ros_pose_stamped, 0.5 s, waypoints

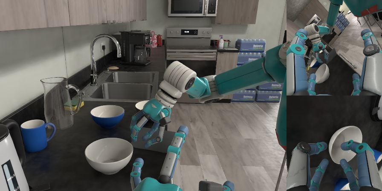R 493 -192 122, 51 10 -85, 73 -58 37, 42, tips 0 -28 122, 27 0 122, 0 27 122, -27 0 122. L 401 103 221, -35 -93 -7, -94 35 1, 126, tips 0 73 123, 73 0 123, 0 -73 123, -73 0 123. Camera 433 417 456, 8 -95 -31, -100 -8 0
right_pose: {position: {x: 0.4926, y: -0.1919, z: 0.1217}, orientation: {x: 0.851, y: 0.451, z: 0.258, w: 0.079}}
right_gripper: {position: 0.0417}
right_thumb: {thumb_x: 0.0000, thumb_y: -0.0283, thumb_z: 0.1221}
right_index: {index_x: 0.0269, index_y: 0.0000, index_z: 0.1219}
right_middle: {middle_x: 0.0000, middle_y: 0.0269, middle_z: 0.1219}
right_ring: {ring_x: -0.0269, ring_y: 0.0000, ring_z: 0.1220}
left_pose: {position: {x: 0.4009, y: 0.1033, z: 0.2209}, orientation: {x: 0.420, y: -0.599, z: 0.385, w: 0.563}}
left_gripper: {position: 0.1261}
left_thumb: {thumb_x: 0.0000, thumb_y: 0.0727, thumb_z: 0.1231}
left_index: {index_x: 0.0728, index_y: 0.0000, index_z: 0.1231}
left_middle: {middle_x: 0.0000, middle_y: -0.0728, middle_z: 0.1231}
left_ring: {ring_x: -0.0728, ring_y: 0.0000, ring_z: 0.1231}

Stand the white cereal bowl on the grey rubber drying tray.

right_pose: {position: {x: 0.4973, y: -0.2219, z: 0.1181}, orientation: {x: 0.866, y: 0.424, z: 0.253, w: 0.084}}
right_gripper: {position: 0.0093}
right_thumb: {thumb_x: 0.0000, thumb_y: -0.0107, thumb_z: 0.1168}
right_index: {index_x: 0.0038, index_y: 0.0000, index_z: 0.1137}
right_middle: {middle_x: 0.0000, middle_y: 0.0038, middle_z: 0.1137}
right_ring: {ring_x: -0.0038, ring_y: 0.0000, ring_z: 0.1137}
left_pose: {position: {x: 0.4009, y: 0.1032, z: 0.2209}, orientation: {x: 0.419, y: -0.599, z: 0.385, w: 0.563}}
